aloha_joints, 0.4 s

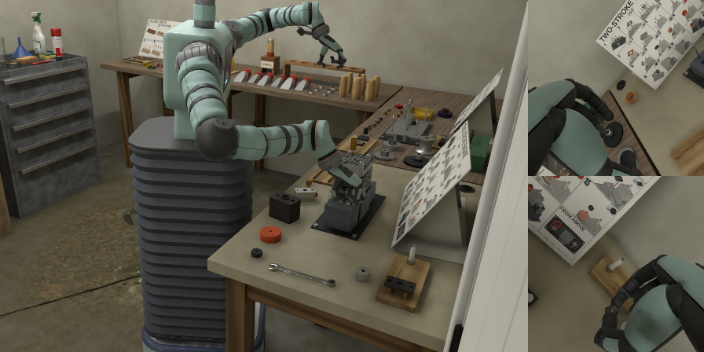R joints 21 72 -35 119 56 -84 99, 437 -364 132, 1 -1 -100, 92 -38 1, 3, tips 15 27 90, 15 49 91, 6 38 53. L joints 65 85 -41 129 106 -82 63, 418 219 365, 0 0 -100, -91 42 0, 25, tips 14 -14 91, 13 -65 92, 5 -37 62. Torso joints 323. Base. Camera 257 -1465 694, -3 91 -41, 100 5 3
[1.130, 1.477, -0.719, 2.250, 1.848, -1.432, 1.096, 0.31, 0.014, -0.014, 0.091, 0.013, -0.065, 0.092, 0.005, -0.037, 0.062, 0.372, 1.260, -0.610, 2.073, 0.972, -1.470, 1.728, 0.04, 0.015, 0.027, 0.090, 0.015, 0.049, 0.091, 0.006, 0.038, 0.053, 0.323, 0.000, 0.000, 0.000]

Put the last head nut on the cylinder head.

[1.130, 1.477, -0.719, 2.250, 1.848, -1.432, 1.096, 0.31, 0.014, -0.014, 0.091, 0.013, -0.065, 0.091, 0.005, -0.037, 0.061, 0.468, 1.246, -0.633, 2.165, 1.059, -1.430, 1.511, 0.00, 0.016, 0.034, 0.087, 0.016, 0.042, 0.088, 0.006, 0.037, 0.054, 0.323, 0.000, 0.000, 0.000]
